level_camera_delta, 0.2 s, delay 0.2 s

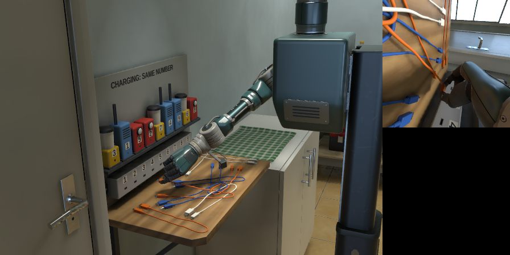R -109 574 1286, -77 61 18, -23 0 -97, 4, tips 15 33 124, 16 60 125, 7 45 63, -10 42 56, -22 41 51. Base. Camera 625, -1 29 96, 100 3 0

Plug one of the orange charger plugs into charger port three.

R466488503499525501496t501511497i502489496m500500500r499502499l500500500 B500500500
